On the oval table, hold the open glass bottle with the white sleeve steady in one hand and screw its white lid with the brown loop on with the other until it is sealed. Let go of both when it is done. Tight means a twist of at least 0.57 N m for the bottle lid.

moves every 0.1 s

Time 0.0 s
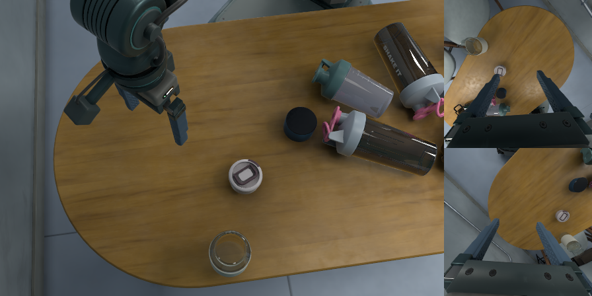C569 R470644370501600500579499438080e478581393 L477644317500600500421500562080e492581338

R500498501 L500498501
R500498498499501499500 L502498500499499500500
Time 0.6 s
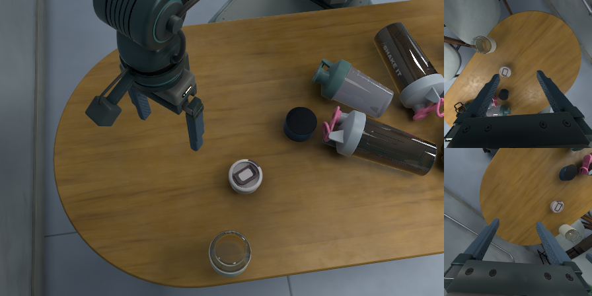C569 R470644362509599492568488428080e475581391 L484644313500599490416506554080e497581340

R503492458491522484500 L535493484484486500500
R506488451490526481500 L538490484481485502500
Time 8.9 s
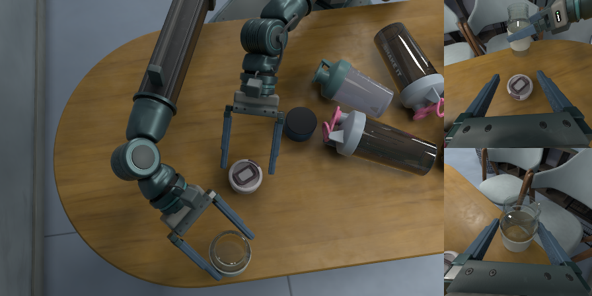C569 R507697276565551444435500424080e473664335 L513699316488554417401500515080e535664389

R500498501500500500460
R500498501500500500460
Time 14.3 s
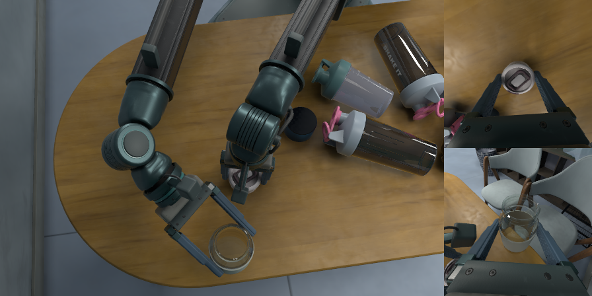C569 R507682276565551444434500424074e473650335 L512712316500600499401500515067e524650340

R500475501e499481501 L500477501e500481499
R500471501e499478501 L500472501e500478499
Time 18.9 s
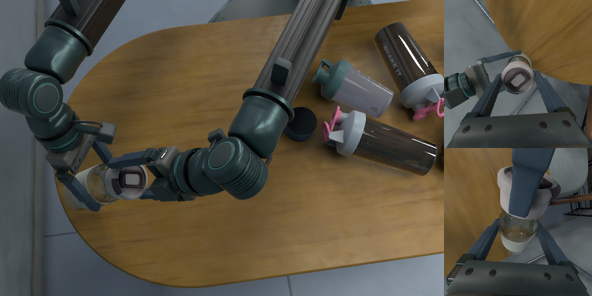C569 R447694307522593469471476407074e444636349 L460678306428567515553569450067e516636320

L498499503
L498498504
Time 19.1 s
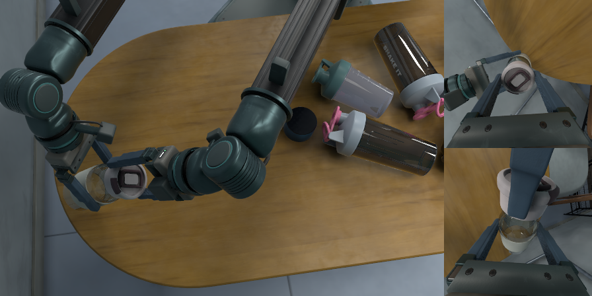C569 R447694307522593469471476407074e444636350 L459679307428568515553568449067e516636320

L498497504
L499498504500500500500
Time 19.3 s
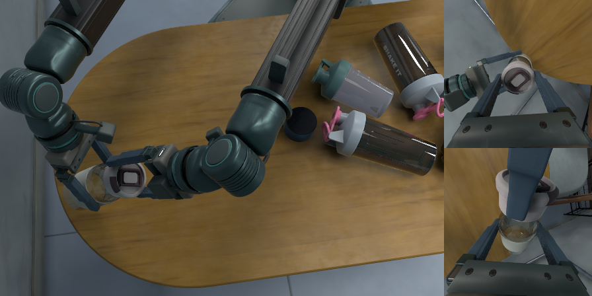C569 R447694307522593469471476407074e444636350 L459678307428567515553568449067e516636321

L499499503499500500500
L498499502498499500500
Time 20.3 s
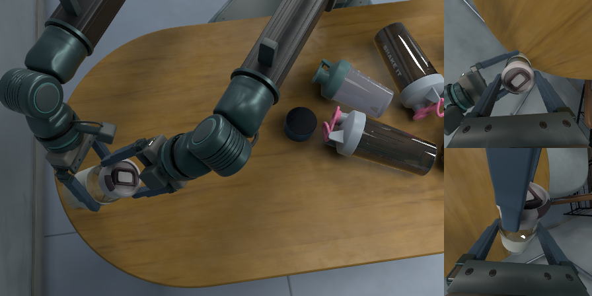C569 R447694307521593469471476407074e444636350 L456681308430572504558559444067e512636328

L499500501498500499500
hold
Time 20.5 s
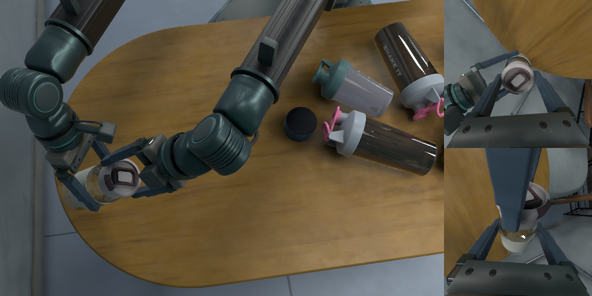C569 R447694307521593469471476407074e444636350 L456681308430572504557559443067e512636328

hold
L499501501498501498500
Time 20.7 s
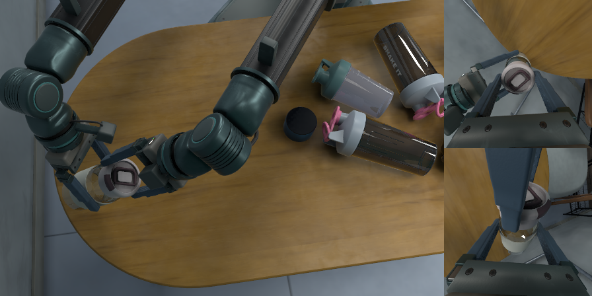C569 R447694307521593469471476407074e444636350 L456681308430572504557559443067e512636328

L498501501494505498500
L498502501487511498500
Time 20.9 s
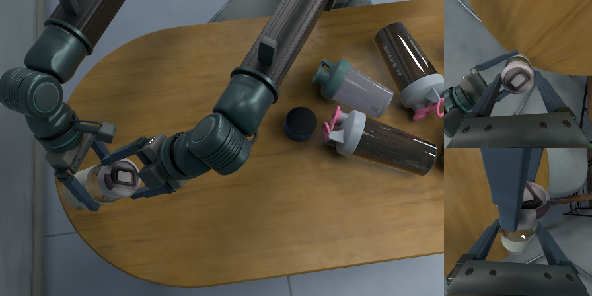C569 R447694307521593469471476407074e444636350 L456681308430572504555557439067e512636328

L498502500480519498500
L499502500474526498500
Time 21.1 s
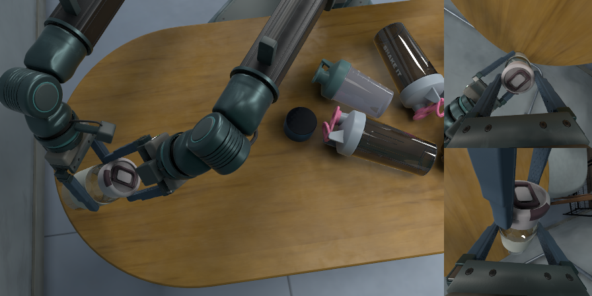C569 R447694307521593469471475407074e444636350 L456681308430572504542545421067e512636328

L499502500467533498500
L498501499462538499500
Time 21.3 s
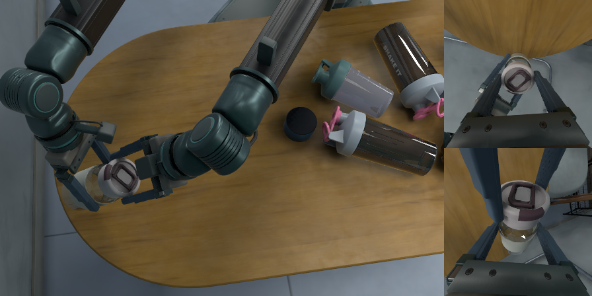C569 R447694307521593469472475407074e444636350 L456681308431572503526529408067e512636328

L498501499460541499500
L498501499460542499500
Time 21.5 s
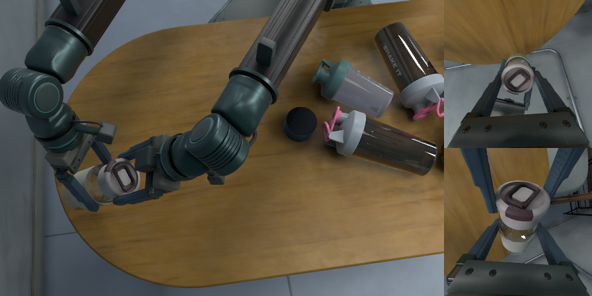C569 R447694307521593469471476407074e444636350 L456682307431572503496501400067e512636328

L498500500460541500500
L497499500460541500500
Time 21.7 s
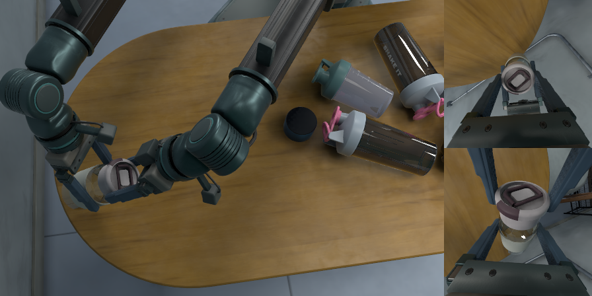C569 R447694307521593469471476407074e445636349 L456682307431573502461465415067e512636328

L497499501460542500500
L497499501461542500500
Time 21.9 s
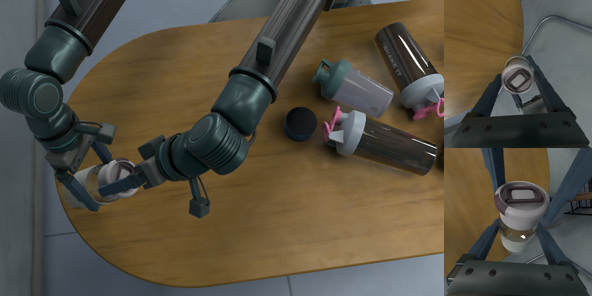C569 R447694307521593470470476407074e444636349 L456681307431572502439443444067e512636328

L497499501461542500500
L497499501461542500500
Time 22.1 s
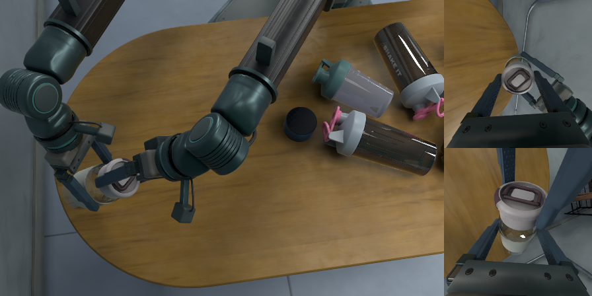C569 R447694307522593470470477407074e444636349 L456681307430572502429432483067e512636328

L497500502461542499500
L497500502460542499500
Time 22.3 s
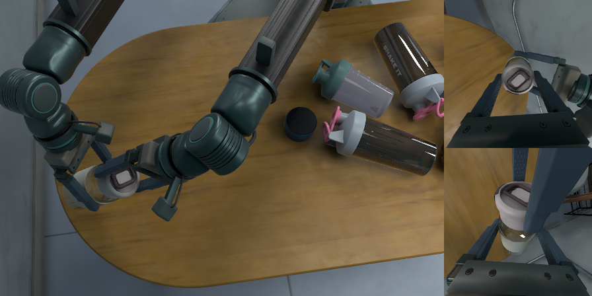C569 R447694307522593470470477407074e444636349 L455681307430571502429431514067e512636328

L498500502460542499500
L498501502460542499500
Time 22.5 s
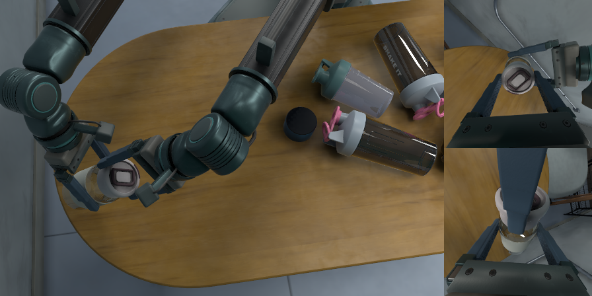C569 R447694307522592469471476407074e444636350 L455681307430571502441440554067e512636328

R501498501500500501500 L498501502460542499500
L498501502459542499500
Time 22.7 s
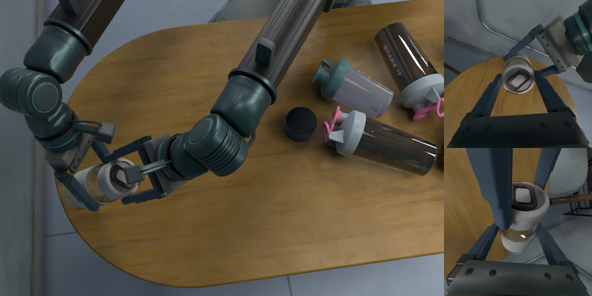C569 R447694307522593469471476407074e444636350 L455681307430571503470466589067e511636328

L498501503459541499500
L498501503459541499500
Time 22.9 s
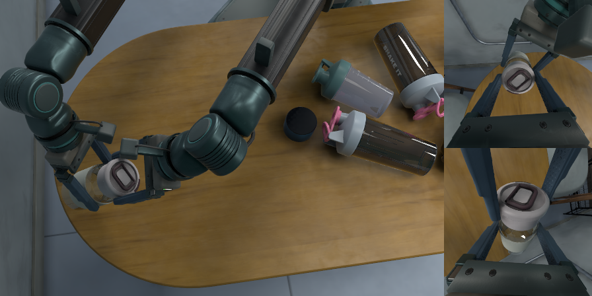C569 R447694307521593469471476407074e444636350 L455681307430572503499495600067e511636328

L499500502459541500500
L499500502459542500500
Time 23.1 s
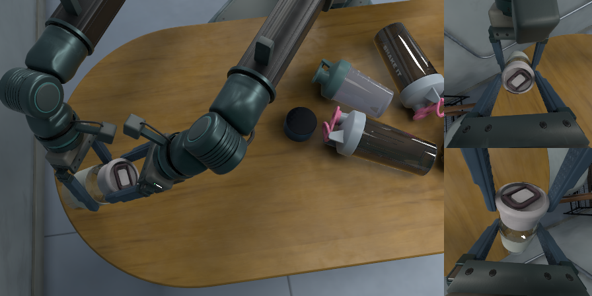C569 R447694307521593469471476407074e445636350 L455681308431572503529524593067e511636328

R502497501 L499500502460541499500
L499500503460541499500
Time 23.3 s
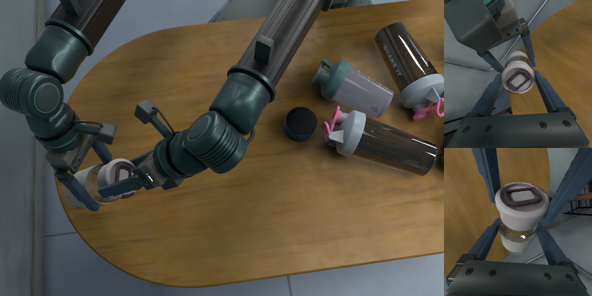C569 R447694307521593469471476407074e445636350 L455681308431572502553549569067e511636329

L499501502460542499500
L499501502461542499500
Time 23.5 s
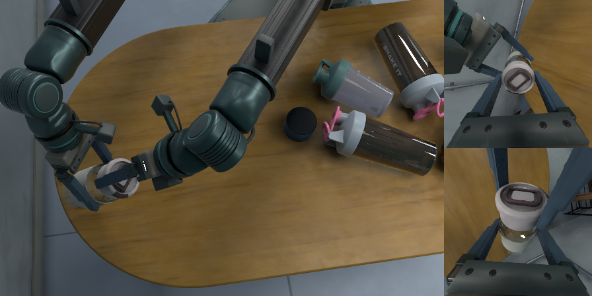C569 R447694307522593469470476407074e444636350 L455681308431572502568565533067e511636329

L499501502467536498500
L499502502475528498500
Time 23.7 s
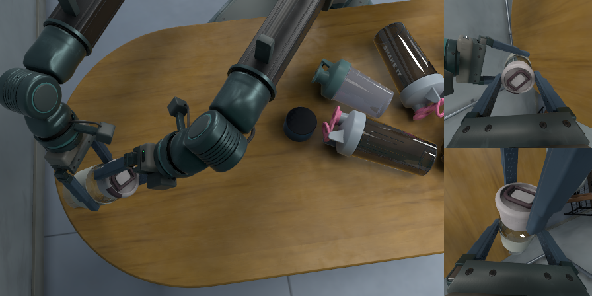C569 R447694308522593470470477407074e444636350 L455681308431572502572569501067e511636329

L499502502483519498500
L500502501490511498500
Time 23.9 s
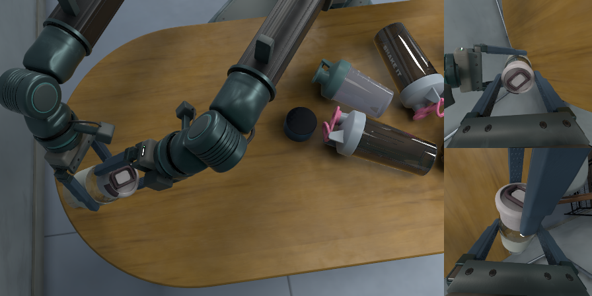C569 R447694307522593469470477407074e444636350 L455681308431572502571569486067e511636329

L500502501495506498500
hold
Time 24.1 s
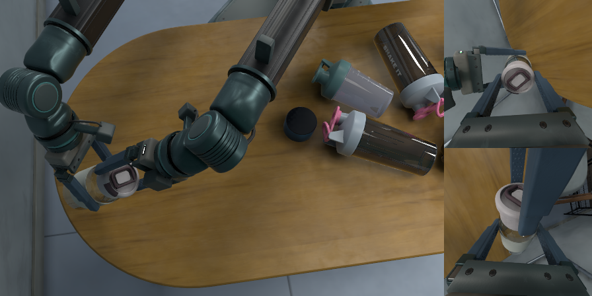C569 R447694307522592469470476408074e444636350 L455681308431572502571569482067e511636329

hold
L499502502499501498510
L499502502499501498509
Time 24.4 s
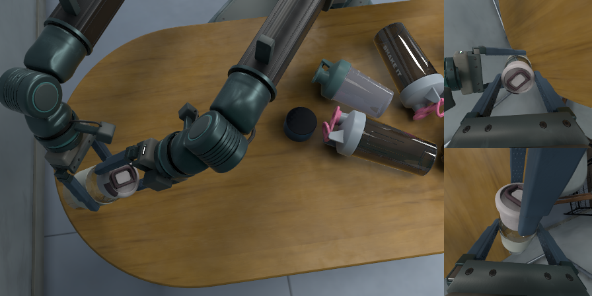C569 R447694307522592469470476408074e444636350 L455681308431572502571569482067e511636329

hold
hold
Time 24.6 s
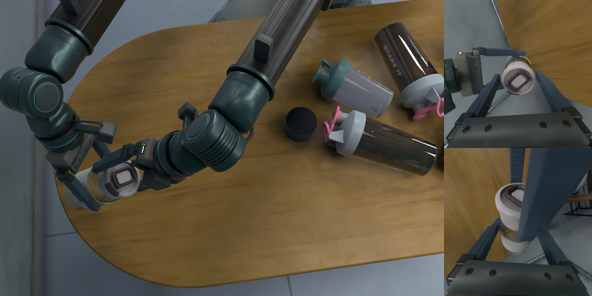C569 R448694307522593469471476407074e445636350 L455682308431573502571568481077e510636329

L500500500501499499500
L501499499508493499500
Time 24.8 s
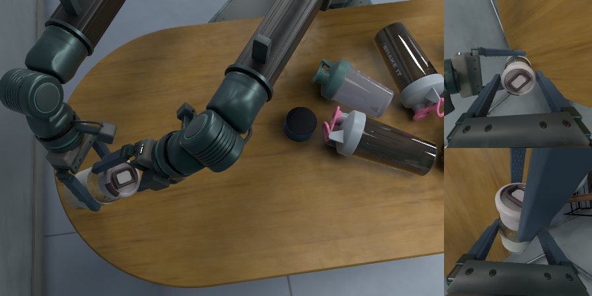C569 R447694307522593469471476407074e445636350 L455682308432573502572567482076e510636329

L500498499514487500500
L500498500516484500500
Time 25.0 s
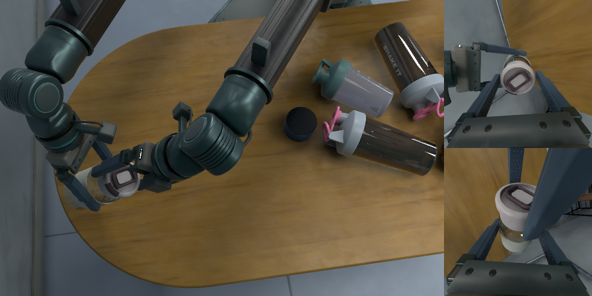C569 R447694307522593469471476407074e444636350 L455682307432573504573568496076e510636328

L501498501515485500460
L501498501510490500460
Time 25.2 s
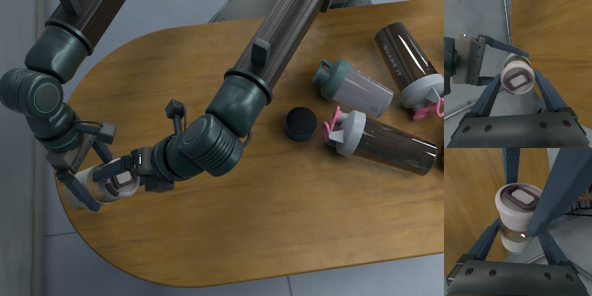C569 R447694307522593470471476407074e444636349 L455682308432574504573567512068e510636327

L500498500504496500490
L500498501500499500490
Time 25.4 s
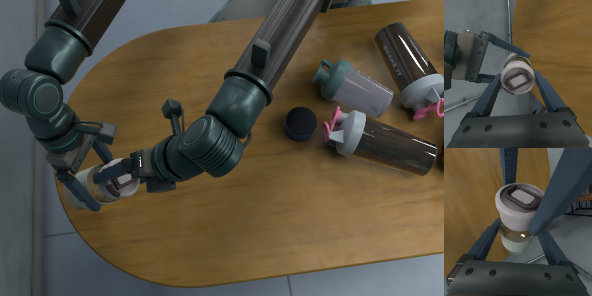C569 R447694307522593470471477407074e444636349 L455682308432574504573566517067e510636327

L501498501499501500490
L501498501496504500500
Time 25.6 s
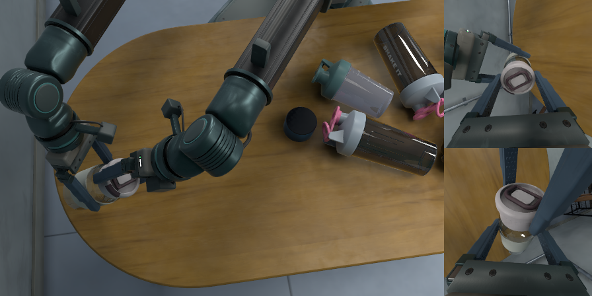C569 R447694307522593469471476407074e444636350 L455682308432574504573566517067e510636327

L501498501493508500500
L500498501491510501500
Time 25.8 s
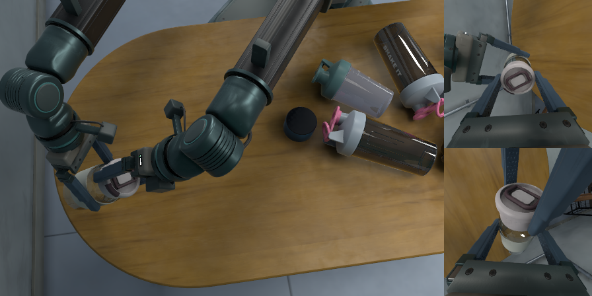C569 R447694307521593469470476408074e445636350 L455682308432573504573567510067e510636327

L500498501491510501500
L500498501492509500500
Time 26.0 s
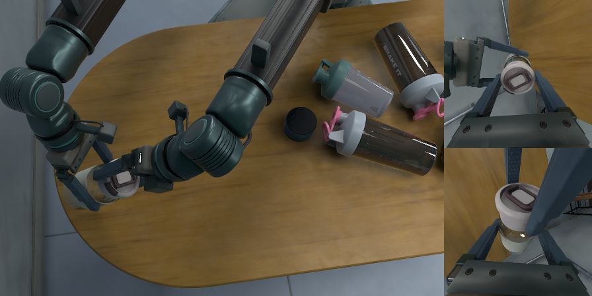C569 R447694307521593469470476408074e445636350 L455682307432573504574568501067e510636327

L501498501493508500500
L501498501494507500500
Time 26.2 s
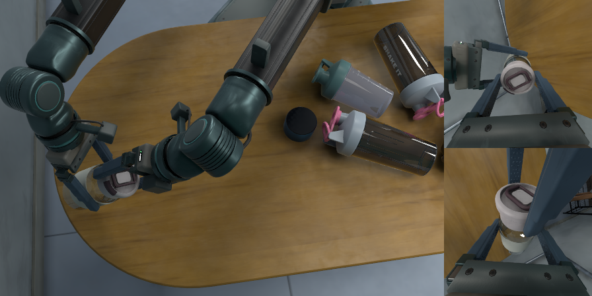C569 R447694307521592468469475408074e445636350 L455682307432573504573568494067e510636327

L501498501494506500500
hold
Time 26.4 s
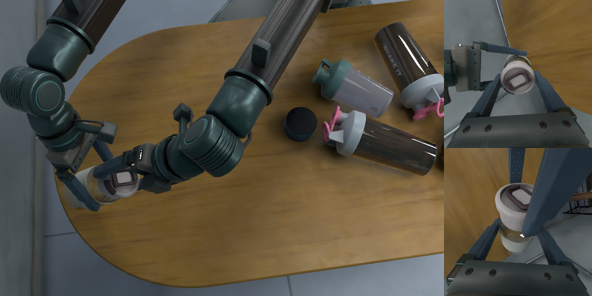C569 R447694307521592468469475408074e445636350 L455682307432573504573568490067e510636327

L500498501498503500500
hold
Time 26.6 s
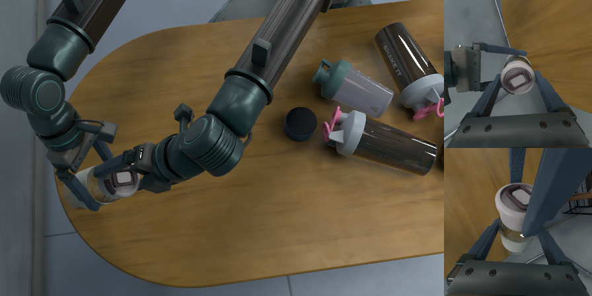C569 R447694307521592468469475408074e445636350 L455682307432573504573568489067e510636327

hold
R501498502501498500500 L501498501497504500500
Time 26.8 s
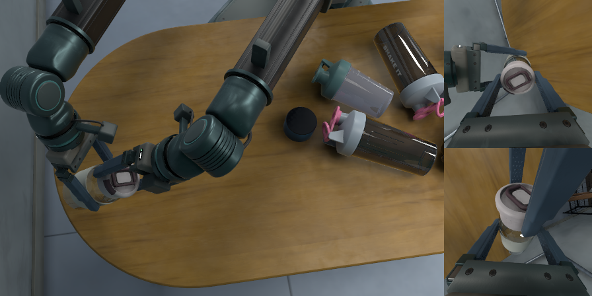C569 R447694307521592468469475408074e445636350 L455682307432573504573568489067e510636327

L501498501495506500500
R500498501 L500498501495505500500
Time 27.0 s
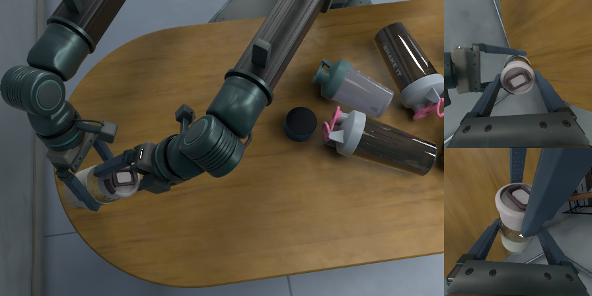C569 R447694307521592468469475408074e445636351 L455682308432573504572568485067e510636327

L500498501496505500500
L500499501497504500500
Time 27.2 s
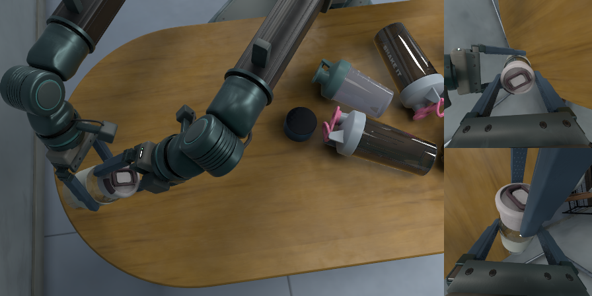C569 R447694307521592467469475408074e445636351 L455682307432573504572568483067e510636327

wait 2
L501499501498503500513
hold
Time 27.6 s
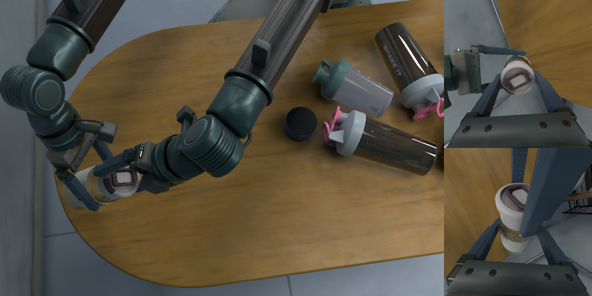C569 R447694307521592467469475408074e445636351 L455682307432573504572567482067e510636327

L500499502498502500500
hold
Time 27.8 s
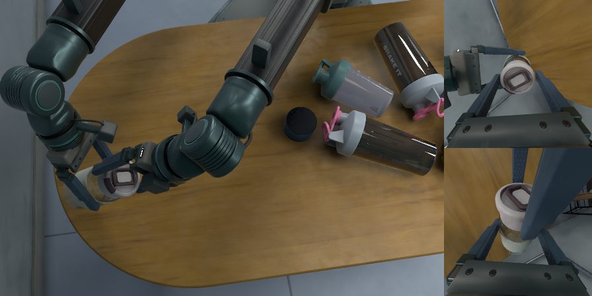C569 R447694308521593469470476408074e445636350 L455682308432573504572567481080e510636327

L500498501
hold
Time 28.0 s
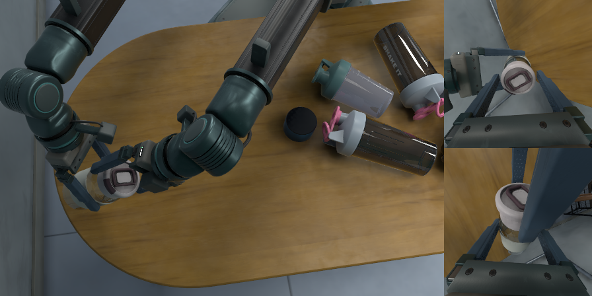C569 R447694307522593469471476407074e444636350 L455682308432574504572567480080e510636327

hold
hold
R501497501499501500500 L502496500501499502500
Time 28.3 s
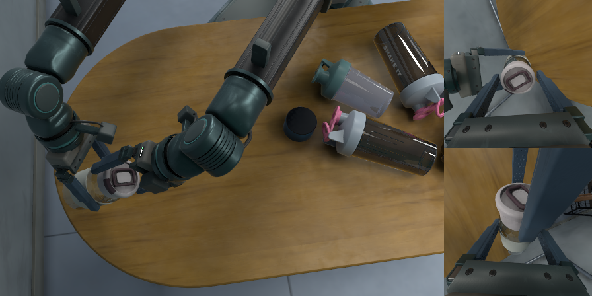C569 R447694307521593469471476407074e444636350 L455682308432573504571567480080e510636327

R501496501498502500500 L504492500503497504500
L509488501505496506500
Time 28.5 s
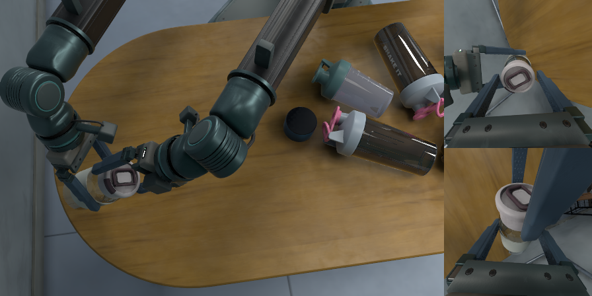C569 R448694307521592468469475408074e445636351 L456681307430572504570569483080e512636327

L514485502505496508500
R501497500500501500500 L524484506506497508500
